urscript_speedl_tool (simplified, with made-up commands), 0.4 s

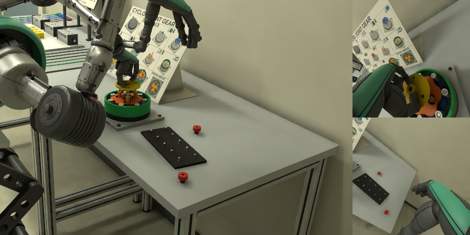R -7 256 949, 0 100 0, 80 0 60, 96, tips 15 -12 123, 21 106 124, 4 106 125, -13 107 122, -28 104 102. L -126 510 1359, -4 100 4, -48 1 -88, 10, tips 18 -30 106, 18 -63 108, 6 -45 63, -10 -43 56, -22 -42 51. Base. Camera 1469, 3 41 91, 100 -7 0

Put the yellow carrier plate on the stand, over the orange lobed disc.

right: speedl(in_tool([0.000, 0.000, 0.000, 0.00, 0.00, 0.00]), a=5)
right: rq_move(0)
right: set_thumb([0.000, 0.000, 0.000])
right: set_index([0.000, 0.000, 0.000])
right: set_middle([0.000, 0.000, 0.000])
right: set_ring([0.000, 0.000, 0.000])
right: set_little([0.000, 0.000, 0.000])
left: speedl(in_tool([0.000, 0.003, 0.010, 0.00, 0.00, 0.02]), a=5)
left: rq_move(255)
left: set_thumb([0.000, 0.000, 0.000])
left: set_index([0.000, 0.000, 0.000])
left: set_middle([0.000, 0.000, 0.000])
left: set_ring([0.000, 0.000, 0.000])
left: set_little([0.000, 0.000, 0.000])
set_base([0.000, 0.000, 0.000])
